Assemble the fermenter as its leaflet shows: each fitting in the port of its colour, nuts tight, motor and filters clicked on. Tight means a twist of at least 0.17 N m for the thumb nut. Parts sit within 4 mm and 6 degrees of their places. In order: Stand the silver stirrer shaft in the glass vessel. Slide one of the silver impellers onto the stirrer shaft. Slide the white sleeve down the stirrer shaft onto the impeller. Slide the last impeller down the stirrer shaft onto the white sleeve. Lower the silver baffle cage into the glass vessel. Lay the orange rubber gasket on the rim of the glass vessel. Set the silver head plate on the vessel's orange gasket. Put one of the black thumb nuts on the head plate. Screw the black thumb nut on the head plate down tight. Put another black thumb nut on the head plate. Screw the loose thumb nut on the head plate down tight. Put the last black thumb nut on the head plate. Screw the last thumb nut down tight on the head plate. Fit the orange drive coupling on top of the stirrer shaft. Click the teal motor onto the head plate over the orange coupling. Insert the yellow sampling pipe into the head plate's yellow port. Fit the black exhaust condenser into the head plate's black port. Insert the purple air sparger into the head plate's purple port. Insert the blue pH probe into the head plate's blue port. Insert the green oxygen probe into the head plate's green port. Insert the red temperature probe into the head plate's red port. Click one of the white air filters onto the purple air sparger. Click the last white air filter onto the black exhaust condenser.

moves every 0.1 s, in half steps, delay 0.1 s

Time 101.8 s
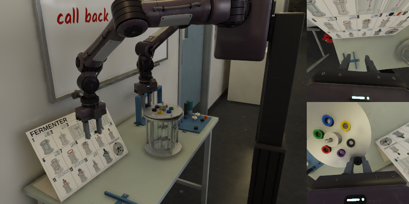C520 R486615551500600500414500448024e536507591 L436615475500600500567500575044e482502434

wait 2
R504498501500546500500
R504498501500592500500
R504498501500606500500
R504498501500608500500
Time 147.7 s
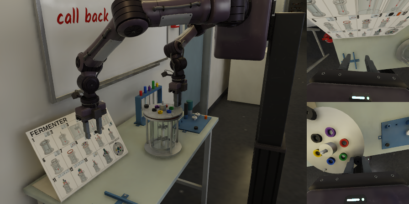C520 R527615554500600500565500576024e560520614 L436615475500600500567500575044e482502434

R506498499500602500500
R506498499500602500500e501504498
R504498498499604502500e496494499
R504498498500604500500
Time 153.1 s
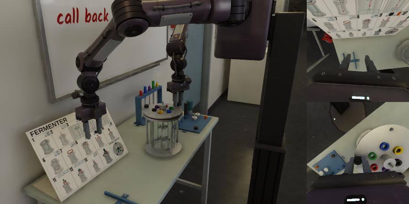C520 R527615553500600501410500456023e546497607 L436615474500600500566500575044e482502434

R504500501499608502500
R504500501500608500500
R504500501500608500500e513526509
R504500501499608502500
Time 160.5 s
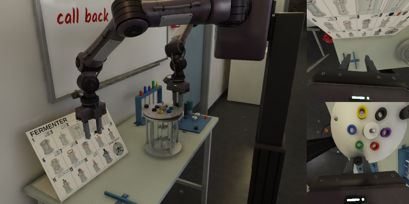C520 R527615553500600500430500572024e552508612 L436615474500600500566500575044e482502434

R504500501502608501500
R504500501500608500500
R506500499500608500500
R506500499500608500500e511522502
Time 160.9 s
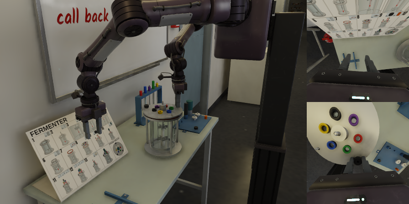C520 R527615553500600500506500600024e556513613 L436615474500600500566500575044e482502434

R506500499500608500500
R506500499500608500500
R506500499502608501500
R506500499500608500500
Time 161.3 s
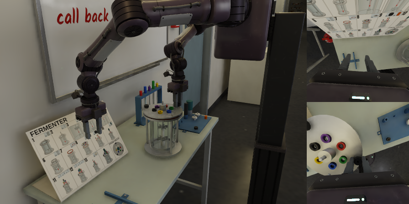C520 R527615554500600500578500562024e559519614 L436615475500600500567500575044e482502434

R504500498500608500500e504512498
R504500498500608500500e495498497
R504500498500608500500e498500499
R504500498500610500500e496496499
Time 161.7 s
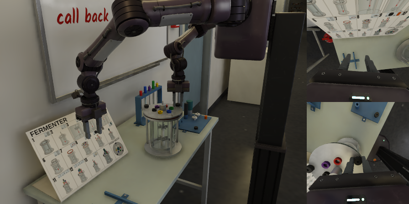C520 R527615554500600501599500484024e561521614 L436615475500600500566500575044e482502434

R504500498499608502500e498498499
R504500498499608502500e503506499
R503500499500608500500e498500499
R503500499500608500510
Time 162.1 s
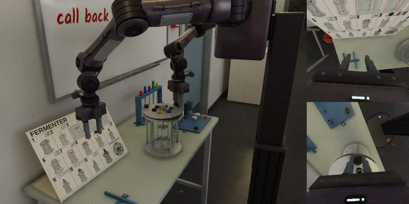C520 R527615554500600500555500416024e561522614 L436615475500600500567500575044e482502434

R503500499500608500509e506512499
R503500499502600501500
R503500499502562501500
R503500499500522500500
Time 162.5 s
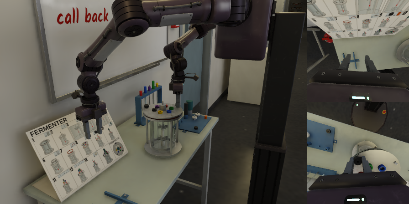C520 R527615553500600500477500403024e562524614 L436615474500600500566500575044e482502434

hold
R502498501499492502500
R502500501499452502500
R502500501500412500500
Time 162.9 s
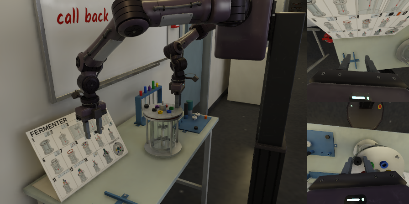C520 R527615553500600500470500405033e563524614 L436615474500600500566500575044e482502434

R502498501500396500500e482476498
R503498499500392500500
R503498499500392500500
R504500501500392500500
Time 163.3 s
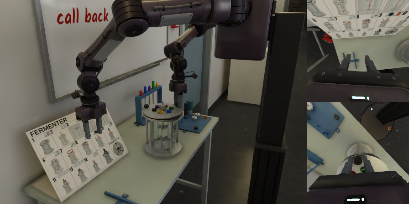C520 R527616553500600500543500410033e560520614 L436615474500600500566500575044e482502434

R503498502500392500500e483474496
R502498501500392500500
R502498501500392500500
R503500499500392500500e483476493
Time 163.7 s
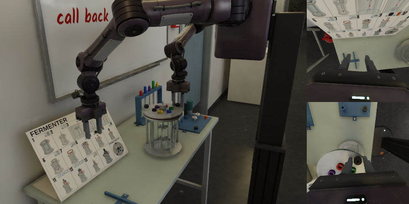C520 R527615553500600500596500471033e557515613 L436615474500600500566500575044e482502434

R503500499500392500500
R503498502500392500500e483470493
R503498502500392500500
R502498501499392502500
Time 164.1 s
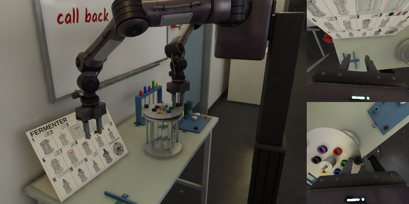C520 R527616553500600500586499551033e553509612 L436615474500600500566500575044e482502434

R503500499500392500500e482474488
R504500501500392500500
R503498499500392500500
R502498501500392500500
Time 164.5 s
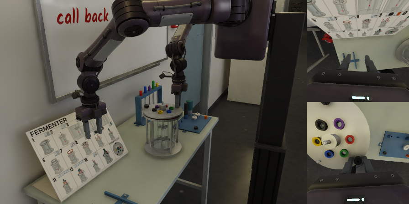C520 R527616553500600501520499598033e549504610 L436615474500600500567500575044e482502434

R502498501500392500500e493488496
R504498501498392499500e502500501
R504500501498392499500e501498503
R502500501500392500500e500504500
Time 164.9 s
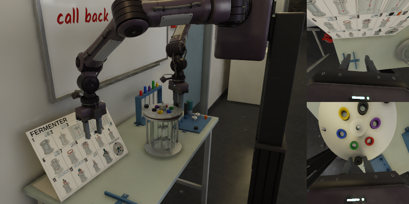C520 R527615553500600500441500581033e548500608 L436615474500600500566500575044e482502434

R502500501500392500500
R503498502500392500500e500498500
R502498501500392500500
R503500499500392500467
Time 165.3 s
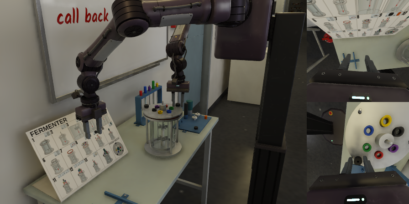C520 R527615553500600500401500511033e547500608 L436615474500600500566500575044e482502434

R502498501500392500500
R504498501500400500500
R503500499500438500500
hold
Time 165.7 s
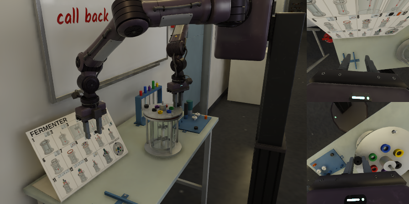C520 R527615553500600501424500435024e544495604 L436615474500600500566500575044e482502434

hold
hold
hold
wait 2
R503500499500546500500
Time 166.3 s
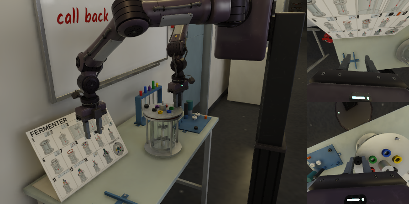C520 R527615553500600501430500429024e544494604 L436615475500600500567500575044e482502434

R503500499500592500500
R504500501499606502500
R504500501499608502500
R504500501499610502500
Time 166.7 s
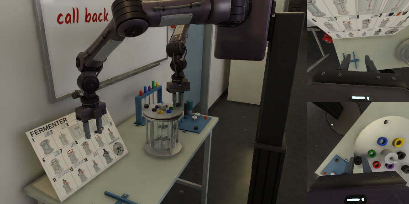C520 R527616553500600501403500476024e547499607 L436615475500600500567500575044e482502434

R504500501499612502500
R504500501499610502500
R504500501500610500500
R504500501500610500500
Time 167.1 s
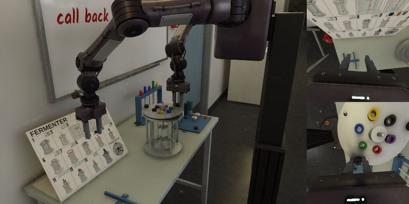C520 R527616553500600500417500555024e551506611 L436615474500600500566500575044e482502434

R504500501500610500500e512524503
R504500501500610500500
R504500501502610501500
R504500501502610501500
